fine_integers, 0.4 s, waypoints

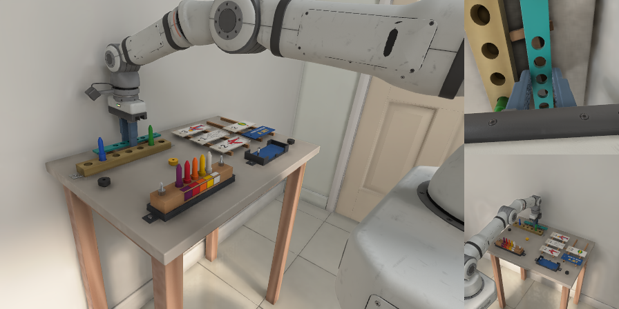R 811 122 787, 1 1 -100, 99 14 1, 25. Base. Camera 104 443 1090, 62 -67 -41, -70 -71 7
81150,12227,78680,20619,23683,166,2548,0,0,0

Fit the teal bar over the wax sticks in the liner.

79141,12312,85677,20618,23681,168,2076,-4,0,0
